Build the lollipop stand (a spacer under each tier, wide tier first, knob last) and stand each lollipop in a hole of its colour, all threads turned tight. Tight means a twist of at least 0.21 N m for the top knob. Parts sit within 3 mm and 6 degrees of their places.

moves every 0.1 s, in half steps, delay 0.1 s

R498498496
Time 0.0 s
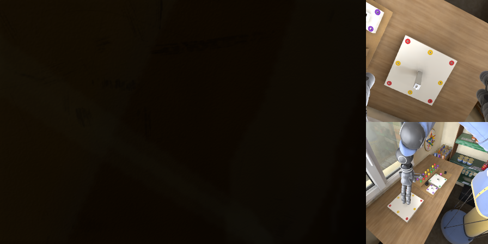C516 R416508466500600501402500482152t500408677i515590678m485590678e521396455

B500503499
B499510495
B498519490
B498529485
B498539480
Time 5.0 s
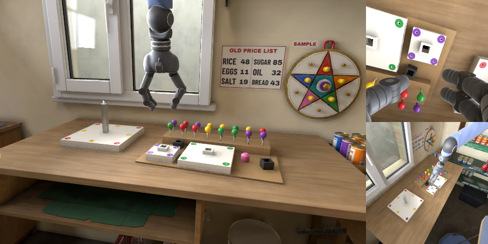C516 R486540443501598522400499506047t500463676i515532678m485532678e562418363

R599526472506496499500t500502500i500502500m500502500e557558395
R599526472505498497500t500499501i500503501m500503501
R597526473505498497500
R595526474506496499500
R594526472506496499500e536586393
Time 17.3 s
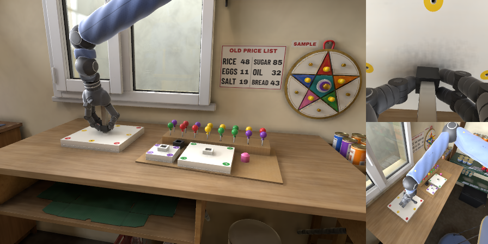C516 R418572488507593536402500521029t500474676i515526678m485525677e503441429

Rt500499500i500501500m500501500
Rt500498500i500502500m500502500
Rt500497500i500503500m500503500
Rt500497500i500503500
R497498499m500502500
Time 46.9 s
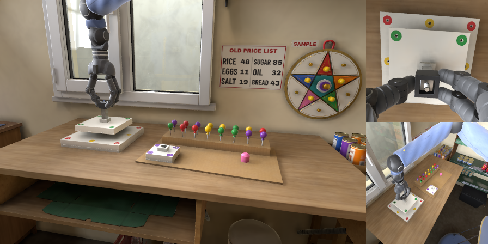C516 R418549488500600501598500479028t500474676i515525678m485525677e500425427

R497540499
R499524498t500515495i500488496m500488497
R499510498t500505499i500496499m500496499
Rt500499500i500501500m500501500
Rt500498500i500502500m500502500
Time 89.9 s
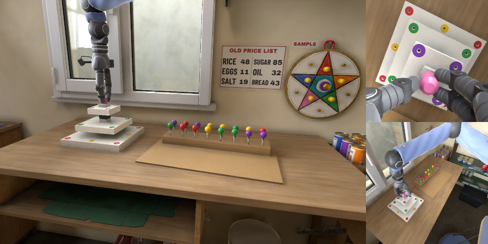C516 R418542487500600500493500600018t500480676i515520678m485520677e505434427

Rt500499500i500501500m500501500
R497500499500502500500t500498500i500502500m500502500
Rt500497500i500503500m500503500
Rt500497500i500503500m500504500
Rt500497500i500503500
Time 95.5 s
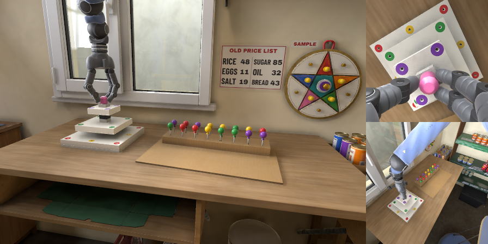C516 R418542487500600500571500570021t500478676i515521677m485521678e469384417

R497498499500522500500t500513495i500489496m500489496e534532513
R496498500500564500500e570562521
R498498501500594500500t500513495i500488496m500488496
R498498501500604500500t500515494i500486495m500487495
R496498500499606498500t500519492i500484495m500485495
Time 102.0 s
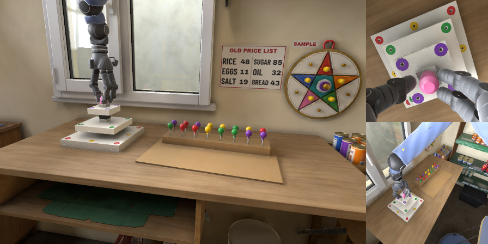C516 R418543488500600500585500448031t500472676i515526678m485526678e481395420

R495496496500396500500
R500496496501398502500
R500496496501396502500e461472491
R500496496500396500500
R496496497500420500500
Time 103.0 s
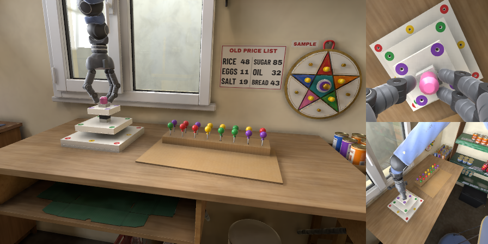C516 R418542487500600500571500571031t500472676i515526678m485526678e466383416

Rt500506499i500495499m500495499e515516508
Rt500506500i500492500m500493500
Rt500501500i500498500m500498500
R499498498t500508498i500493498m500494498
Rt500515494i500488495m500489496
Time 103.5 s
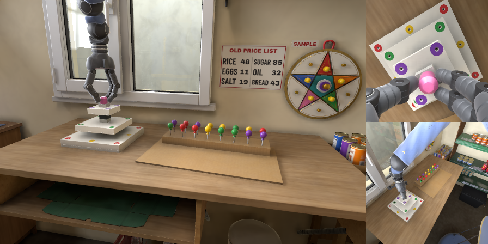C516 R418542487500600500571500571021t500477676i515521678m485521677e468384416

Rt500519493i500486495m500486495
R497498499500508500500t500519493i500485495m500486496e511514508
R496498500500544500500t500518493e566556522
R496500500500582500500i500485495e610600532
R498500501500600500500m500485495e593596530
R498500501500604500500
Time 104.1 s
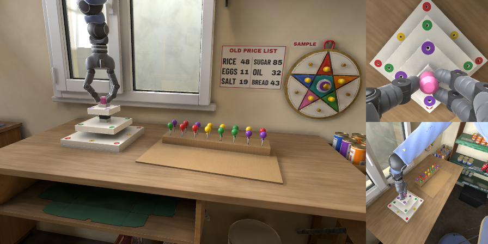C516 R418542488500600500593500538018t500479675i515520677m485519677e481394420

R496500502499606498500
R496500502499606498500
R498500501499606498500e522542511
R498500501500606500500
R500500500500606500500
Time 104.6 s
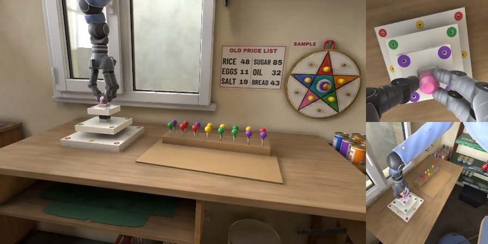C516 R418542488500600500584500445018t500479675i515519677m485519677e491407423

R500500500499604498500e519540510
R500500500499602498500
R500500500499602498500
R502500499499600498500e515536508
R502500499499598498500
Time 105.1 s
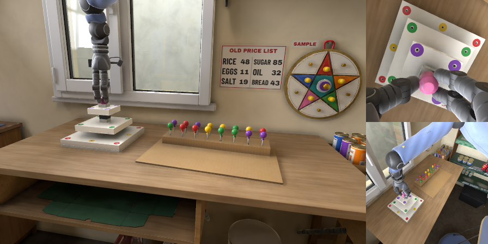C516 R418542489500600500504500400018t500479675i515519677m485519677e497417425

R502500499500578500500e506516503
R499500498500554500500
R499500498499540498500
R499500498499536498500e502512504
R499500498500534500500
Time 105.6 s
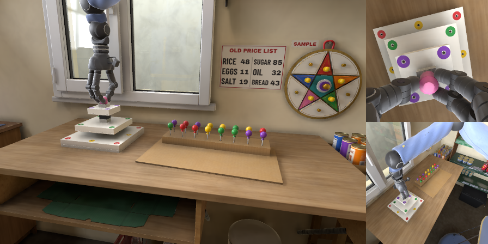C516 R419542489500600500449500414018t500479675i515520678m485519677e499420425

R501500497500534500500
R501500497500534500500
R499500498499536498500
R499500498499536498500
R499500498499534498500e502512504
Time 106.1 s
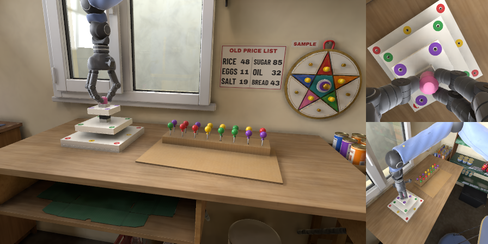C516 R419542488500600500424500435018t500479675i515520678m485519677e501423425

R499500498500534500500
R499500498500536500500e497496499
R501500497500536500500e490482498
R499500498499536498500
R499500498499536498500e497506504
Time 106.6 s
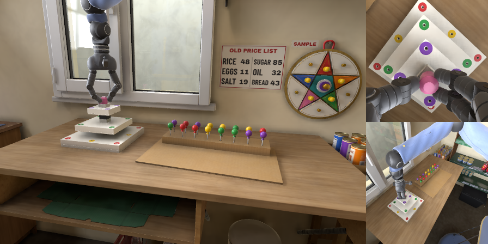C516 R419542488499600500408499462018t500479675i515520678m485519677e501422425

R499500498500536500500
R498500496500536500500
R500500496500534500500
R499500498499528498500
R499500498499520498500
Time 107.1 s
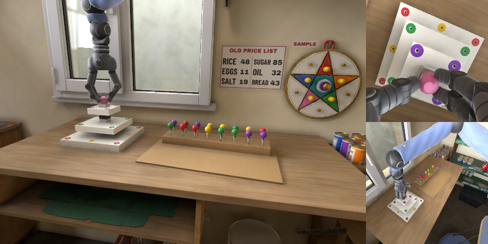C516 R419542488499600500400499492018t500479675i515520678m485520678e502424425

R498500496500514500500e498502501
R498500496500512500500
R499500498500512500500e496494500
R499500498500512500500
R498500496501514497500e494494501
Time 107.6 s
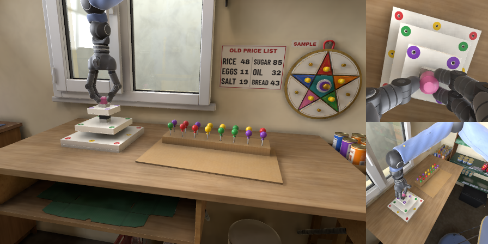C516 R419542488499600500400499504018t500479675i515520678m485520678e502424425

R498500496499514498500e492494502
R499500498500512500500e494494501
R499500498500512500500
R499500498500514500500
R499500498500514500500
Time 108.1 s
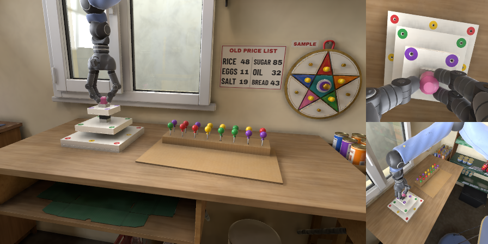C516 R419542488500600500401500514018t500479675i515519678m485520678e501421425

R499500498500514500500
R499500498499514498500
R499500498499514498500
R497498499500498500500
hold
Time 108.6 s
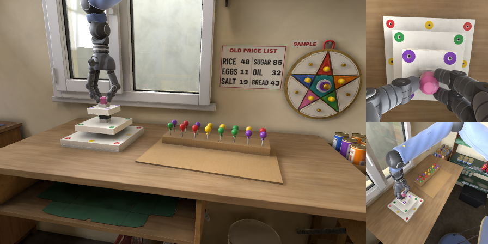C516 R419542488500600500403500524018t500479675i515519677m485520678e501422425

hold
hold
hold
R498498496500516500500
R498498496500530500500
R499498498500524500500
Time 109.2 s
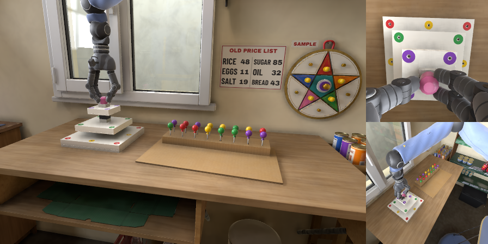C516 R419542488499600500404499528018t500479675i515519677m485520678e502423425

hold
R497498499
hold
R497498499500504500500
R497498499500512500500
R499498498500522500500
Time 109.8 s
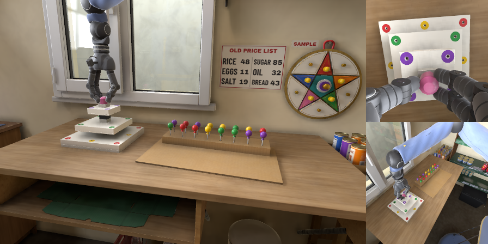C516 R419542488499600500406499535018t500479675i515519677m485520678e502424425

R499498498501528497500e499506503
R497498499501526497500e491488500
R497498499500518500500
hold
Ri500489495m500483493
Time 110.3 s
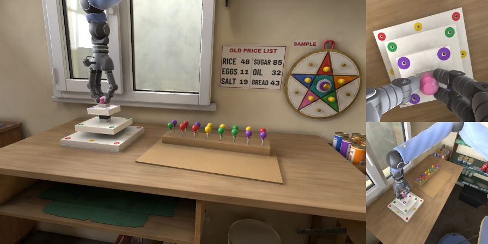C516 R419542487499600500414499551017t500479675i515517677m485521678e502423425

hold
R497498499500500500500
hold
hold
hold
R497498499500500500500
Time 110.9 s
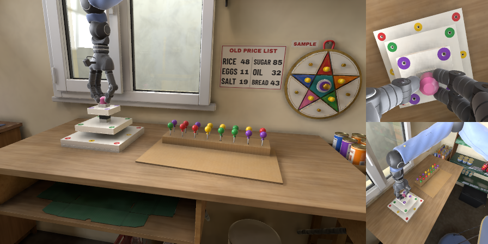C516 R419542487499600500413499550017t500479675i515517677m485521678e502423425

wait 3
Rt500516493i500489496m500484494
Rt500508497i500495498m500492497
Rt500499500i500501500m500500501
Rt500498500i500502500m500501500
Rt500497500i500503500m500503500
R499498498i500503500
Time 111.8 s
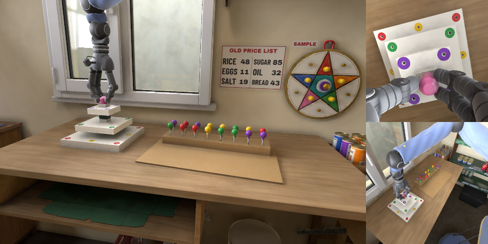C516 R419542487499600500413499550021t500477676i515519677m485522678e502423425

Rt500498500
Rt500499500i500502500m500502500
Rt500501500m500501500
R497484499502502499500t500501500i500501500
R497464499502504499500
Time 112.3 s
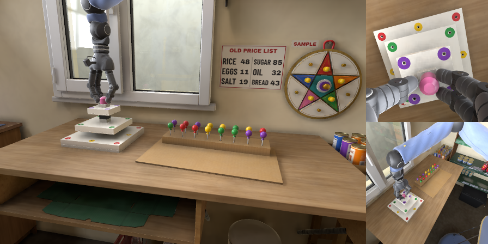C516 R419542487499600500413499550026t500475675i515522677m485525678e502423425

R514452497501506502500
R543458491500506504500t500498501i500502501
R571476485501508506500e573498459
R592496481502510508500e590508448
R600510479502510508500
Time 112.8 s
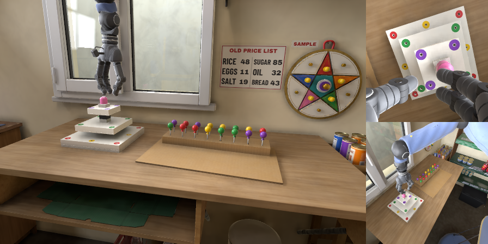C516 R430534486496600502417496555027t500474676i515524678m485525678e512419418

R602516479501510511500
R599518481503510510500e595534436
R600520479502510508500e589530432
R597518478502510508500e583532431
R600520479503510510500e580534428
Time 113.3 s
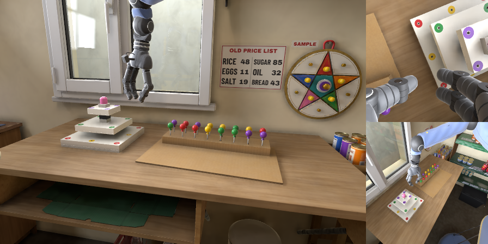C516 R457539481487599504423487563028t500474676i515524678m485525678e537426401

R601520478505510509500
R600520479505510509500
R600520479504510507500
R599520481504510507500e559532423
R598520480505510509500e553530422
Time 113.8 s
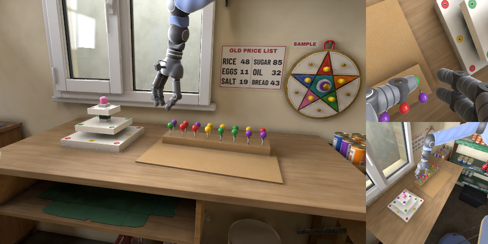C516 R485545475479597509431479569028t500474676i515524678m485525678e558435380

R600520479505510509500e551532421
R600522479504510507500e547536423
R600522479506510506500e540534426
R598526480506510506500e537534428
R592526481506510508500e530532434
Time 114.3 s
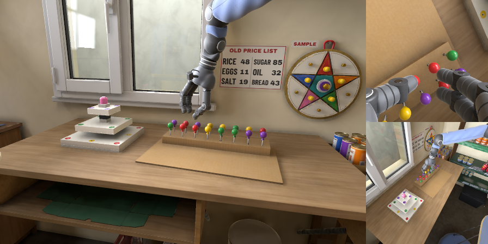C516 R512552470473595516439470574028t500474676i515524678m485525678e571443359

R573528484506508506500
R548526488504506503500
R526518493501504502500
hold
hold
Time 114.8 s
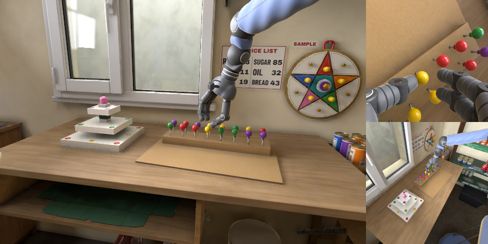C516 R527559467469593520445465576028t500474676i515524678m485525678e576449347

hold
hold
R498514496
R499532494
R497540495
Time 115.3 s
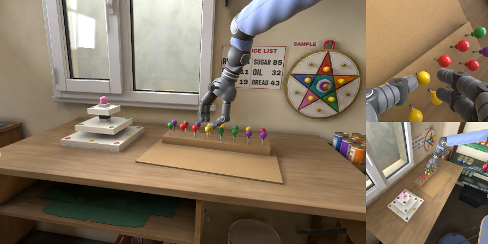C516 R527561467469593520445466576028t500474676i515524678m485525678e576450347

R495534498
R494518501
hold
hold
Rt500504500i500496500m500496500
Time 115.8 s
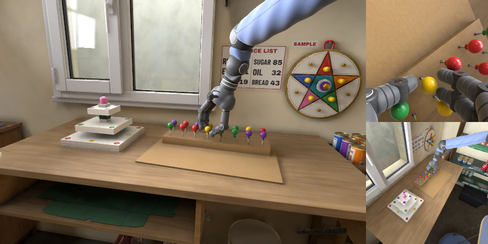C516 R526567467469593520445466576028t500474676i515524678m485525678e576453348

Ri500495500m500490500
Rt500504500i500495500m500496500
Rt500504500i500495500m500495500
Rt500504500i500496500m500497500
Rt500504500
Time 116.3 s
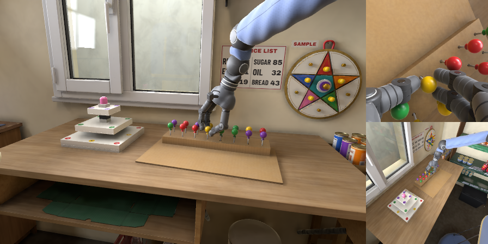C516 R526567467469593520445466576017t500479676i515519678m485519678e576453348

Rt500502499i500498499m500498499
Rt500505498i500495498m500496498
R497494499t500509496i500492497m500494497
R497476499i500493497
R497454499t500509497i500493498m500493498e500480496
R497434499
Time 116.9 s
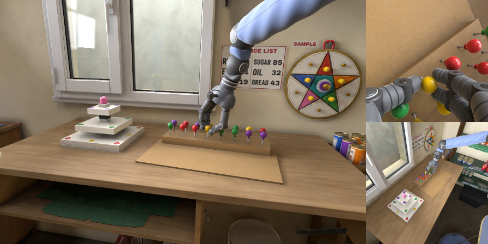C516 R526565467469593520445466576013t500481676i515516678m485517677e576453348

R493424499500496500500
R480416506500492500500
R461414516500490500500
R436436529499490498500e477466551
R414464539499488498500e470470568
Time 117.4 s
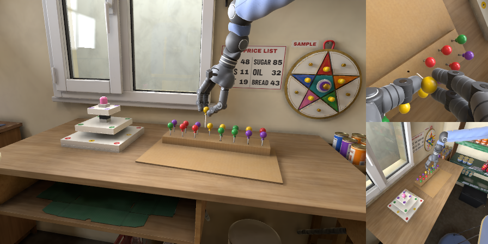C516 R523546469468593519442465573013t500481676i515516678m485517678e575445348

R403486543500488500500e467480574
R401496544498488501500
R402498541500488500500
R402498541501490502500
R402498541501490502500e456496575
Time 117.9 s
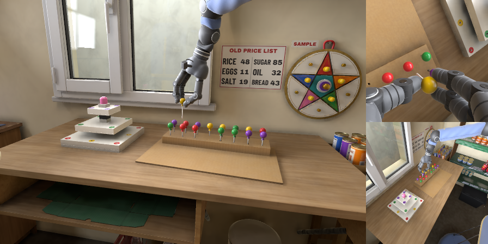C516 R499542480467593515434466567013t500481676i515516678m485517678e566439367

R401496544501488502500e454492575
R398498543502488499500e448496577
R402498541502490499500e448500573
R403498543500490500500e446502572
R403498543501488502500e441502572
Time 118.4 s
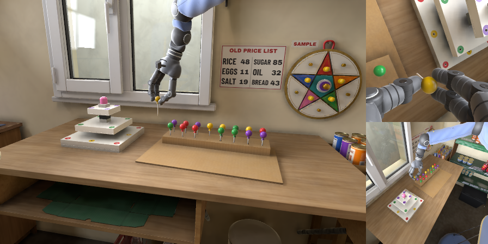C516 R473542492466593512427466560013t500481676i515516678m485517678e553437388

R401498544501488502500e435502573
R400498542503488501500e433504570
R400498542502490499500e428508570
R402498541502490499500e427506566
R404504540500488500500e424510566
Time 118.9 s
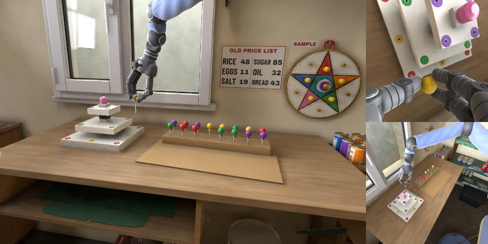C516 R447543504465593508421466552013t500481676i515516678m485517678e535437407

R410518539501488502500e424514561
R427544530503490501500
R450566520502492499500
R475564509502494499500
R490550503503494501500
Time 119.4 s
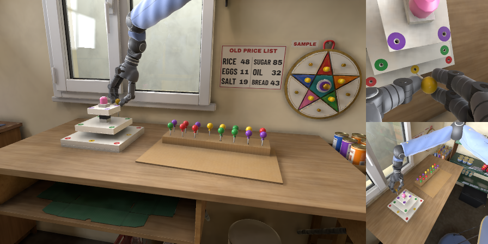C516 R426552514464593504417466543013t500481676i515516678m485517678e517441422

R499524498
hold
hold
hold
hold
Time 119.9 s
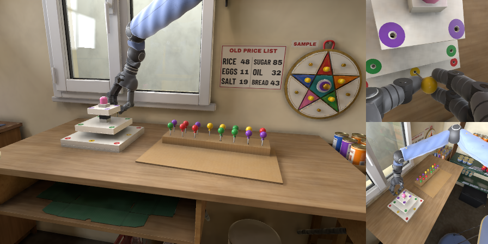C516 R425559514464593504416465541013t500481676i515516678m485517678e516446423

R497500499
R498504496
R498504496
R498504496
R498506496
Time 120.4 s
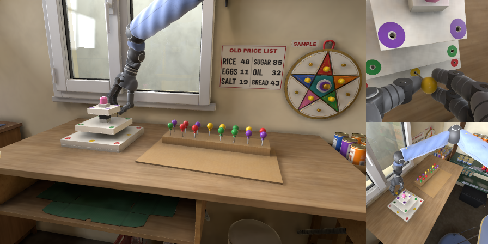C516 R425560514464593504416465541013t500481676i515516678m485517678e516447423

R498508496
R499508498
R497508499
R497508499
R497508499
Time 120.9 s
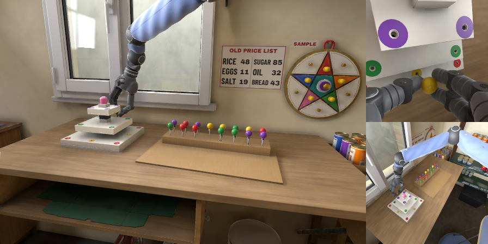C516 R425562514464593504416465541013t500481676i515516678m485517678e516448423

R497508499
R497508499
R499508498
R499508498e491502505
Re491500505
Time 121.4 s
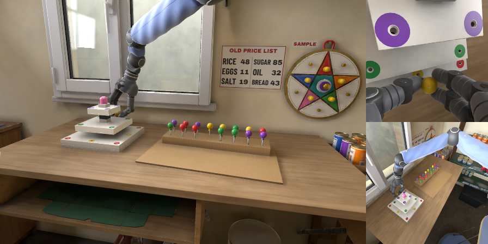C516 R425565514464593504416465541013t500481676i515516678m485517678e516450424

hold
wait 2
Rt500506498i500495498m500495498
Rt500502499i500498499m500498499
Rt500499500i500501500m500501500
Rt500498500i500502500m500502500
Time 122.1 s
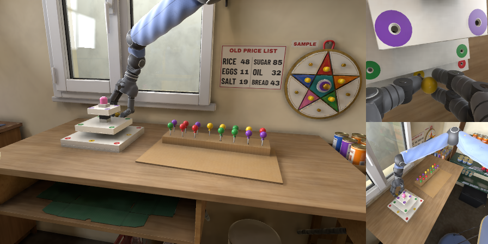C516 R425566514464593504416465541014t500481676i515517678m485517678e515449424

Rt500497500i500504500m500503500
Rt500497500m500503500
Rm500503500
Rt500499500i500503500
R496494497
R496474497t500499500m500501500
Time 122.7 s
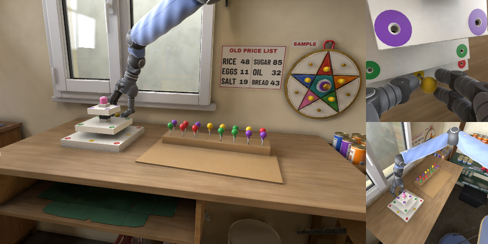C516 R425566514464593504416465541022t500477676i515521678m485522678e515449424

R501452497499498498500
R517436489502490495500
R538436478504478491500t500498500i500502500m500502500
R564448466505470488500
R581468457506468486500m500502500e523444472
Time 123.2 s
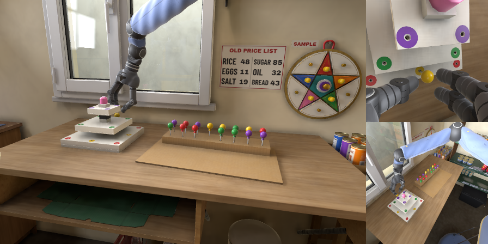C516 R429555512467594503412467533024t500476676i515523678m485523678e517441421

R588486453506466486500e529454469
R590492452508464485500e531458465
R590500452509464486500e537468462
R590500452510466488500e541472458
R590502452510466488500
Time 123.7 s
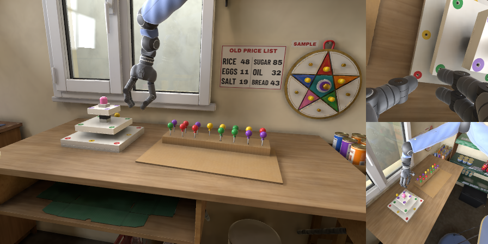C516 R453551500478598502402478502027t500475676i515524678m485524678e527428411

R587502451512466489500e555500450
R587502451512466489500e566514442
R587504451513466491500e564518441
R586506454512464493500e571530433
R586506454512464493500e569532429
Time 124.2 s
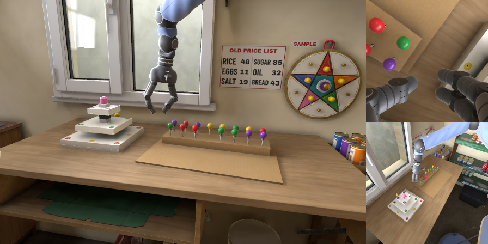C516 R478552487486599507406489469027t500475676i515524678m485525678e544426395

R586510454514466492500e562522426
R577512457513468495500e562530424
R556516465510476497500e553546438
R538518478508484498500e535538459
R518512491504492498500e516520483
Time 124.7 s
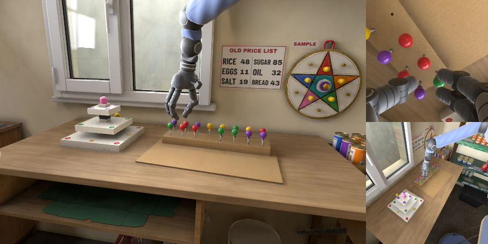C516 R499556476487598515419498442027t500475676i515524678m485525678e561435375

hold
hold
R496496497
hold
hold
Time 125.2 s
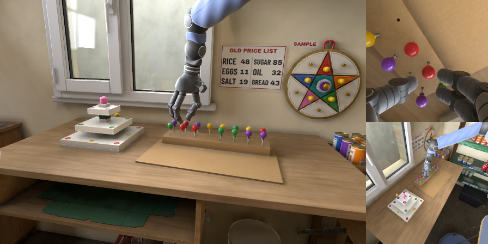C516 R502558475487598516421499439027t500475676i515524678m485525678e563437372

R499514498
R499532498
R498540501
R496534502
R496518500
